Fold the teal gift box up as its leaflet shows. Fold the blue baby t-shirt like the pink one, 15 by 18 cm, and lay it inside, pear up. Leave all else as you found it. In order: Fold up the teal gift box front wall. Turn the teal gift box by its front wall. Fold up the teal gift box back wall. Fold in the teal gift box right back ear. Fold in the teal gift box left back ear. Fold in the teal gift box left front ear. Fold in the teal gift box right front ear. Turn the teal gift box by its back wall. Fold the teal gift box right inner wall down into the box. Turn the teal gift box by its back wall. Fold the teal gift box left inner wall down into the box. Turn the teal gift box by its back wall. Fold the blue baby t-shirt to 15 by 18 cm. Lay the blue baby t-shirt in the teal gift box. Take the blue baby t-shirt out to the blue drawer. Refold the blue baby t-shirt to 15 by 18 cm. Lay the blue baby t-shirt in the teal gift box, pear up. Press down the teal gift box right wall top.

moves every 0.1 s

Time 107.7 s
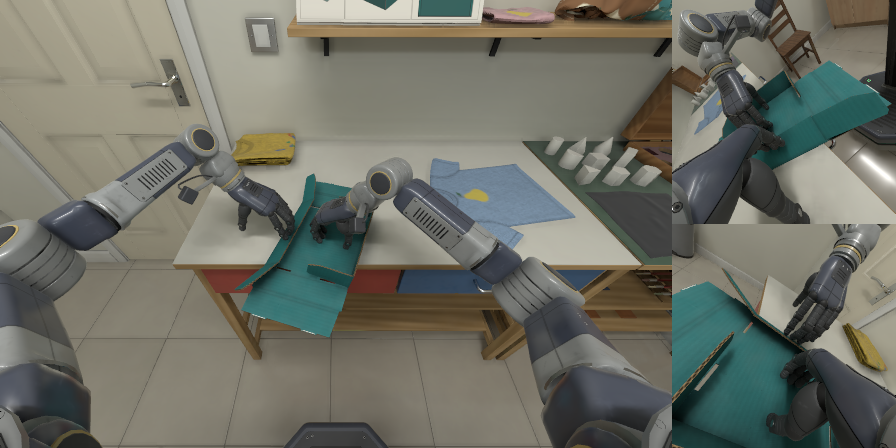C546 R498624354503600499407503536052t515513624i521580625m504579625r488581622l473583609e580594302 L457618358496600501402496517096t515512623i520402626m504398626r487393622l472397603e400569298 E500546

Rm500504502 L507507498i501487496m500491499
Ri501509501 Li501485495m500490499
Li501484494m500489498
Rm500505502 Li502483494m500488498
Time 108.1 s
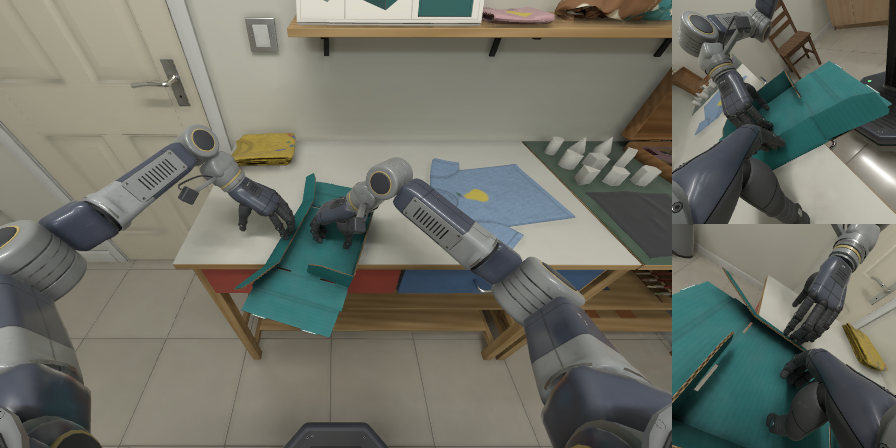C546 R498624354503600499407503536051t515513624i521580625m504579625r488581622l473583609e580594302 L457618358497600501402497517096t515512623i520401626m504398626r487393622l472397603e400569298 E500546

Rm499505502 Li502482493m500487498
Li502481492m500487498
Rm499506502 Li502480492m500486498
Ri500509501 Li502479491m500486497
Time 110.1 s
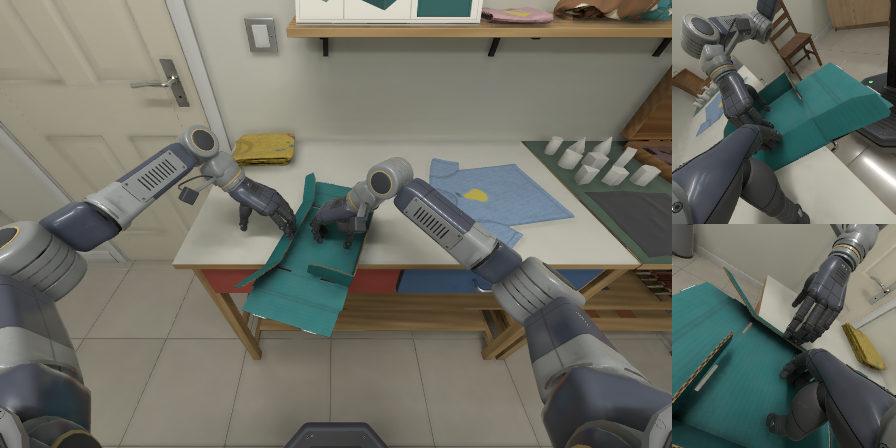C546 R498623355503600499407503537053t515513624i521580626m504582626r488581622l473583609e579594302 L457617358498600501401498517096t515512623i521391622m504396625r487393622l472397603e399570298 E500546

Li499510503
Rm500505501 Li500510503m500482497
Li500512504
Ri500511500 Li500513504m500480496
Li500515504m500479495
Rm500504501 Li500516504m500478495
Lm500477494
Lm500476494
Rm500503501 Lm500475494
Lm500475493
Lm500474493
Rm500502501 Lm499473493
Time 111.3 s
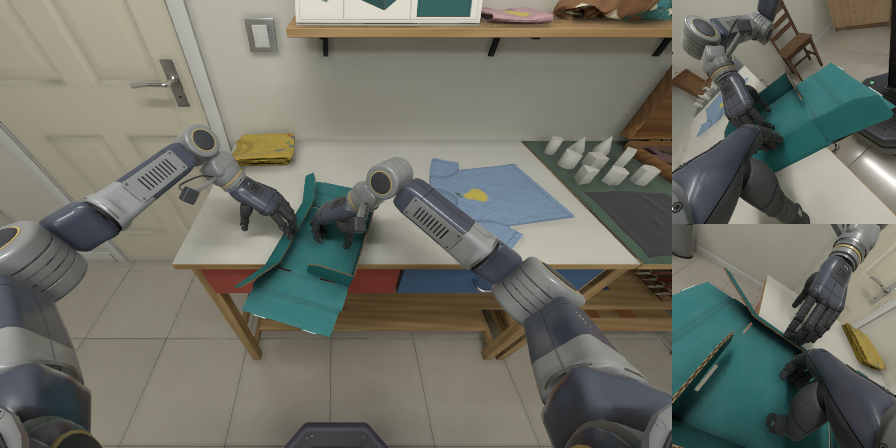C546 R498623355502600499407503536053t515513624i521580626m504582625r488581622l473583609e579594302 L458617358498600501401498517096t515512623i521394624m505397626r487393622l472397603e399570298 E500546

Ri500511499 Lm499473492
Rm501502501 Lm499473492
Lm499472492
Rm501502501
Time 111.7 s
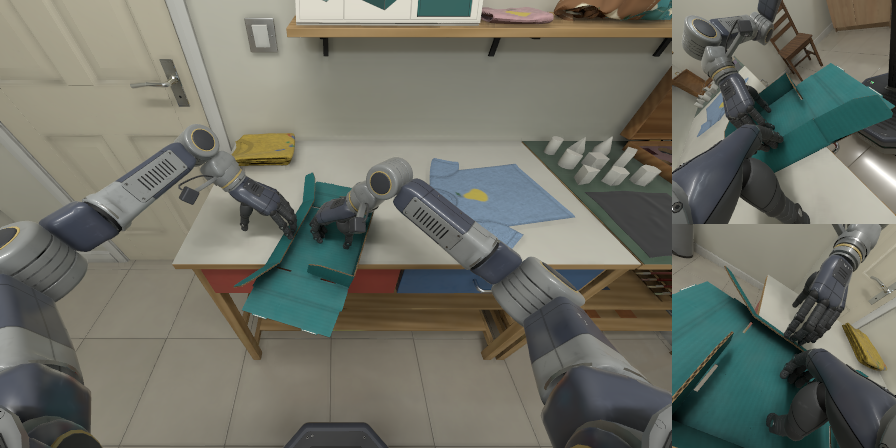C546 R498624355503600500407503536052t515513624i521580625m504581625r488581622l473583609e579594302 L458617358499600501401498517096t515512623i521393624m505395625r487393622l472397603e399570298 E500546

Lm499473492
Ri500511501m501501502
Lm498474492
Lm498474492
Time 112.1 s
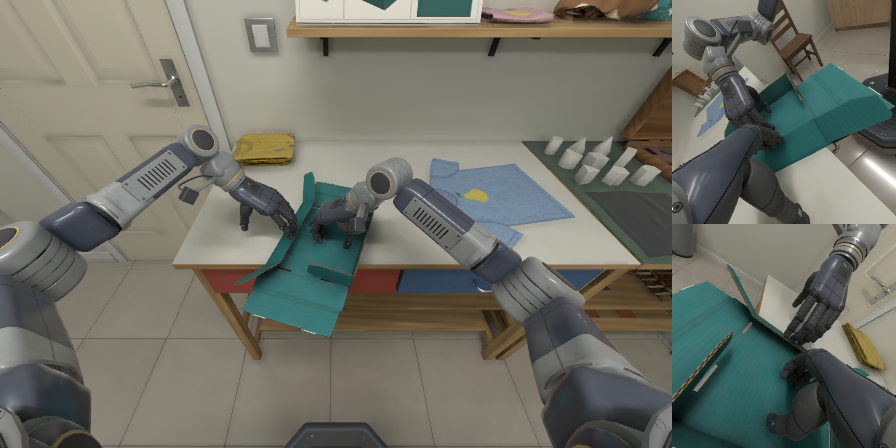C546 R498624355503600500407503536052t515513624i521580625m504581625r488581622l473583609e579594302 L458617358499600501401498517096t515512623i521394624m505393625r487393622l472397603e399570298 E500546

hold
Ri500512501 Li500493499m498479494
Li500488497
Ri499513501 Li500489497m498482495
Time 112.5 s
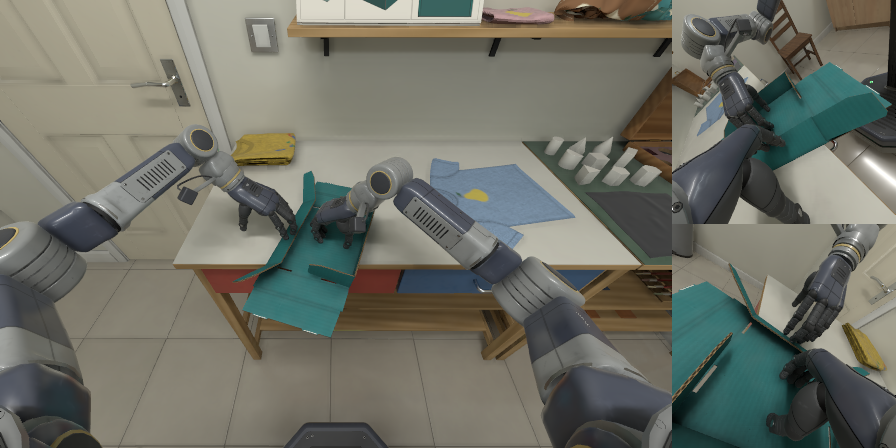C546 R498624355503600500407503537051t515513624i521579625m504580625r488581622l473583609e580594302 L457617358498600501401498517096t515512623i521399626m504389624r487393622l472397603e400570298 E500546

Ri499514500
Lm498483496
Lm498484496
Ri500514500
Rm500501502 Lm498485497
Ri500514500 Lm498485497
Ri500515500 Lm498486497
Lm498486497
Rm500501501 Lm498487497
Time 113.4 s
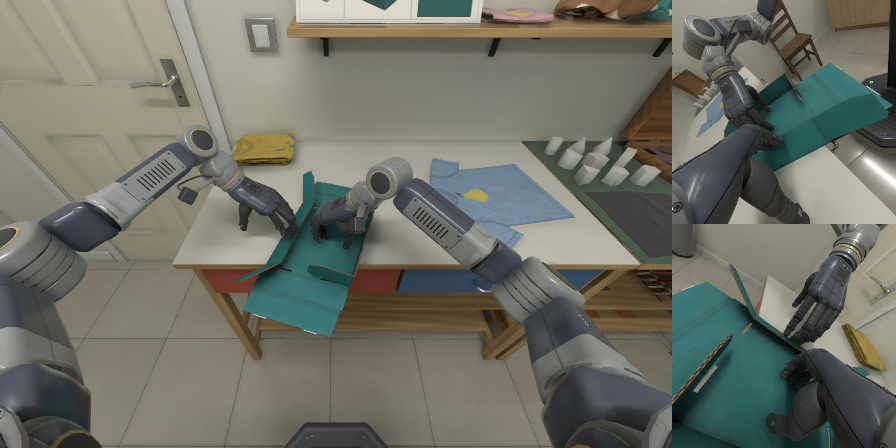C546 R498623355503600500407503536053t515513624i521582626m504581626r488581622l473583609e579594302 L457617358499600501402498517096t515512623i521398625m504391625r487393622l472397603e399570298 E500546

hold
Lm498487498
Lm498488498
Ri501512500
Lm498488498
Ri501511500
Lm498489498
hold
Ri501510500
Lm498489498
Ri501510499 Lm498490498
Ri501509499
Rm499500501
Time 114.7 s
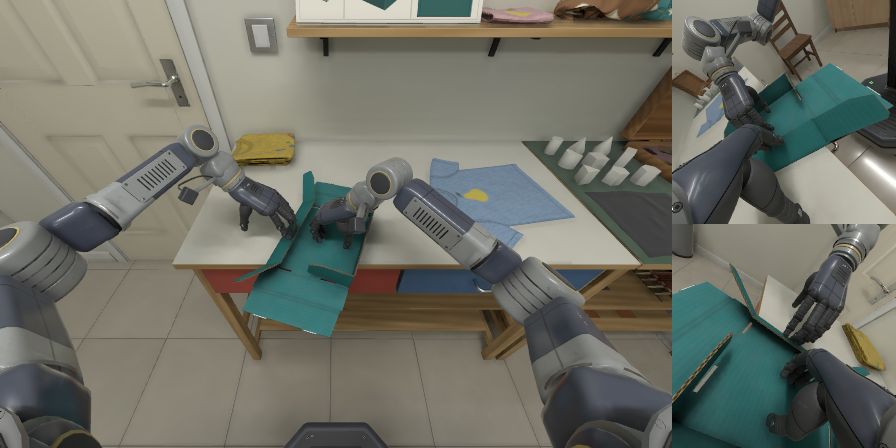C546 R498624355503600500407503536053t515513624i521582625m504581625r488581622l473583609e579594302 L458617358499600501402499518096t515512623i521397625m504392625r487393622l472397603e400570298 E500546

Lm498490499
Ri501509501
Ri501508501 Lm499491499
hold
Lm499491500
hold
Ri502508501
Lm499491499
Ri502507501
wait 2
Lm499492499
Rm500501501
Ri502507501
hold
Ri502506501 L501509500
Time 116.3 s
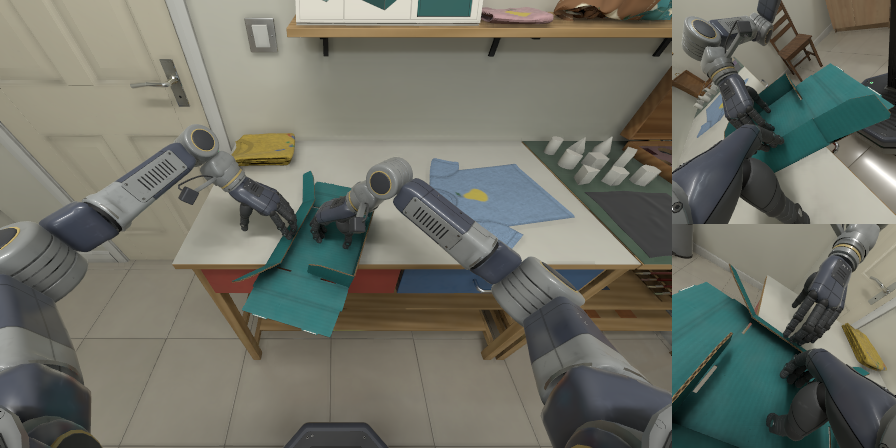C546 R498623355502600500407502537052t515513624i521581626m504580625r488581622l473583609e579594302 L458617358499600501402499517096t515512623i521397625m504393625r487393622l472397603e400570298 E500546

L495506502
Rm499501501 L489502504
L485499506500499505500m498495500
L483498508500498505500m498500500
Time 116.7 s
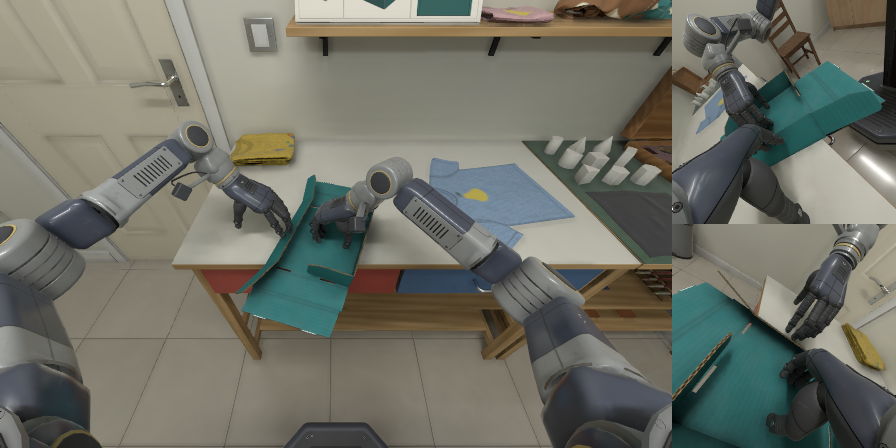C546 R498623354502600499407502536052t515513624i522581626m504580625r488581622l473583609e579594302 L453616359496600501402496517096t515512623i521396625m503386625r487393622l472397603e399569298 E500546

L482498510500496505500m499502500
Ri501505500 L483499512501494505500m500503500
Rm499502501 L485501513501492506500m501503500
L488502515501491506500m501504500e504492504
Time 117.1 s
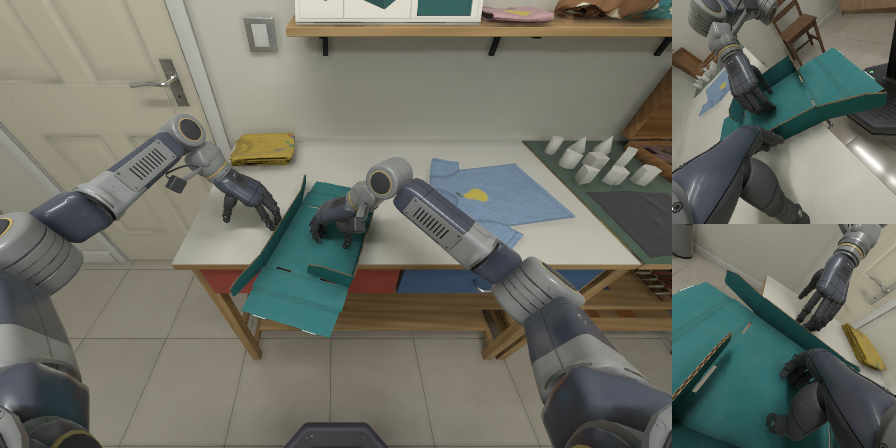C546 R498624354502600499407502536052t515513624i522581625m504580625r488581622l473583609e579594302 L446616364488599501401488507096t515512623i521396625m503390625r487393622l472397603e400566298 E500546

Rm499502501 L492501516500490504500m501504500e506490506
Ri500504501 L496500516500488503500e507494507
L499498516500487503500m501502501e508497507
L500497516500487503500e509495508
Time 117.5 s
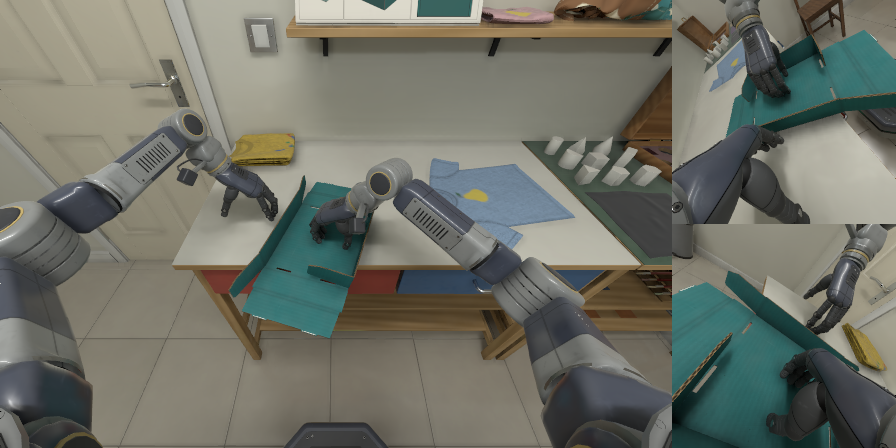C546 R498624354502600499407502536052t515513624i521581625m504580625r488581622l473583609e579594302 L444616371483599498402483489096t515512623i521396625m504393625r487393622l472397603e402564301 E500546

L501497516500487503500e510494509
L502497516500487503500e510492508
Ri501504500 L503498516499488503500e513494508
L503498517500488503500
